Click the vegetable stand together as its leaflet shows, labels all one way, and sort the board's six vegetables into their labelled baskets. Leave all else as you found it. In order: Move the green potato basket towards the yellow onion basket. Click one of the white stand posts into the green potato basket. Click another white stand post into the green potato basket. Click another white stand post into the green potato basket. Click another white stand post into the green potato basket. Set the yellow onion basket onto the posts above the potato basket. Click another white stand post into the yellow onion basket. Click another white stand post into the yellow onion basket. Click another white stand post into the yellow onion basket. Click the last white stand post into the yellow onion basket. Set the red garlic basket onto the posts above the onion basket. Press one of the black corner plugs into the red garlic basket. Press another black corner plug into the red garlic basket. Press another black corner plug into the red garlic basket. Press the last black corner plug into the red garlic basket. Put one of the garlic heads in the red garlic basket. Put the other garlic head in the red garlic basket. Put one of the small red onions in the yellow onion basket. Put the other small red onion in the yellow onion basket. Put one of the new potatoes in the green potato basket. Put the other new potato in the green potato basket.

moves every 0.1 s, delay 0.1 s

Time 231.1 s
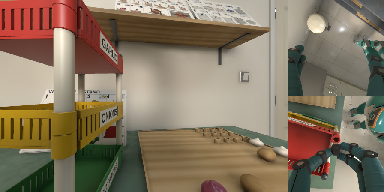C500 R471454277499600499531499405011t500484644i512516647m488509645e544412289 L375496171500600500581500558126t500575645i512426647m488426647e417454111 E464500

hold
R501501501500500499500
R503508502498500497500
R504515503496500496500
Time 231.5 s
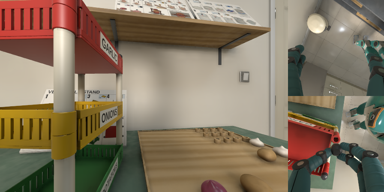C500 R471455277500600499531499405011t500484644i512516647m488508645e544412290 L375496171500600500581500558126t500575645i512426647m488426647e417454111 E464500

R503516503
R502513502
R501510500
R500511499502500501500e504499499
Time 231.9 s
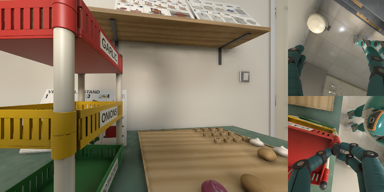C500 R473461278503600496531495405011t500484644i512516647m488508645e544414292 L375496171500600500581500558126t500575645i512426647m488426647e417454111 E464500

R500513500503500502500
R500513500503500503500
R500513500502500502500
R500518501501500500500
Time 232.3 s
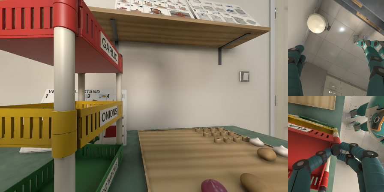C500 R473465278499600500531500405011t500484645i512515646m488508644e546413292 L375495171500600500581500558126t500575645i512426647m488426647e417454111 E464500

R500518502t500526487i500478491m500484493
R500517502
R500511502
R500504501
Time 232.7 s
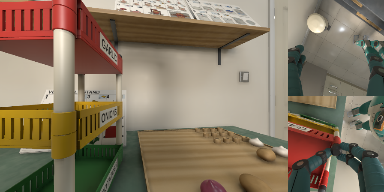C500 R472465278499600501531501405011t500484644i512515646m488508643e547413293 L375496172500600500581500558126t500575645i512426647m488426647e416454112 E464500

R500500501
R500496501
R500495500
hold
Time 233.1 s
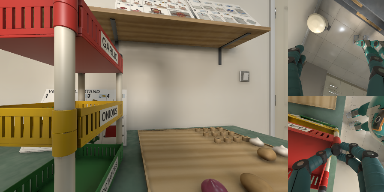C500 R473463278500600500531500405011t500484645i512516647m488508644e546413292 L375495171500600500581500558126t500575645i512426647m488426647e417454111 E464500

R500499500
hold
Rt500520491i500483493m500488495
R500503500t500507497i500494498m500496498
R500505500t500499500i500501500m500501500
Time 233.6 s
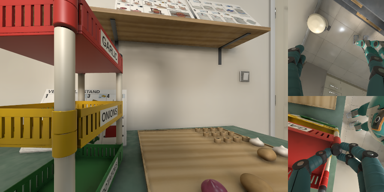C500 R473464278500600500531500405012t500483645i512516647m488508644e546413292 L375495171500600500581500558126t500575645i512426647m488426647e417454111 E464500

R500504500t500498500i500502500m500502500
Rt500497500i500503500m500503500
Rt500497500i500504500m500505501
R501499501t500487500i500512500m500519502
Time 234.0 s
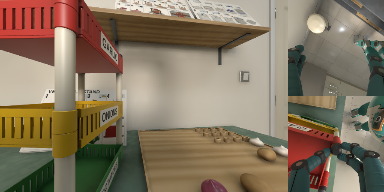C500 R473464278500600500531500405018t500480645i512519647m488511644e546413292 L375495171500600500581500558126t500575645i512426647m488426647e417454111 E464500

R506489503t500476500i500519500m500531502
R514480507t500480500
R532493514497499499500t500491500m500514500
R548513522495498498500e545513517
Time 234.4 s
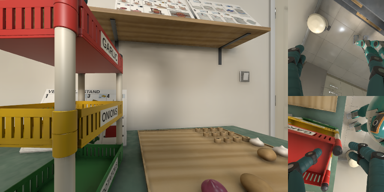C500 R483461283501600498532497405062t500459645i512537647m488539646e553414294 L375496171500600500581500558126t500575645i512426647m488426647e417454111 E464500

R555525526494498497500e551519518
R556526526495498498500
R555527525495498498500
R555527524495498497500
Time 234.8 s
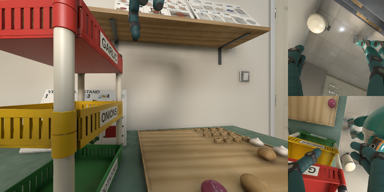C500 R504471293503600491534490406061t500460645i512538647m488539646e576425301 L375496171500600500581500558126t500575645i512426647m488426647e417454111 E464500

R554527525495498497500
R554526525495498497500
R555527525495498497500
R555527525496498497500
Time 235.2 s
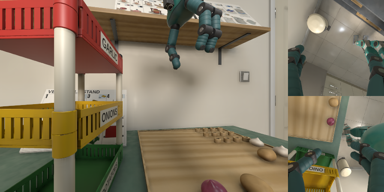C500 R528483304507598483536482409061t500460645i512538647m488539646e597440302 L375496171500600500581500558126t500575645i512426647m488426647e417454111 E464500

R555527525496499498500
R555526525496499498500
R554526524500498499500
R554526524503498500500
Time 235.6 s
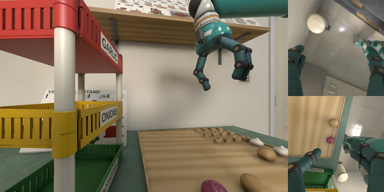C500 R552494315509597479538477410061t500460645i512538647m488539646e613453294 L375496171500600500581500558126t500575645i512426647m488426647e417454111 E464500

R555526524505498501500e531531474
R555526524505498502500
R554527525505498502500e523522472
R555526525506498501500e519507470
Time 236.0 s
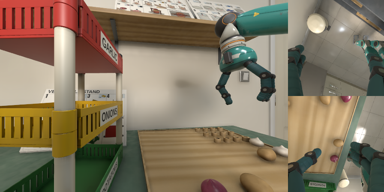C500 R576506325506599485541484410061t500460645i512538647m488539646e625465283 L375495171500600500581500558126t500575645i512426647m488426647e417454111 E464500

R556525525506498501500e514500473
R556525525506498502500e511503477
R555526525506498502500e508506483
R555527525506498502500e505506489
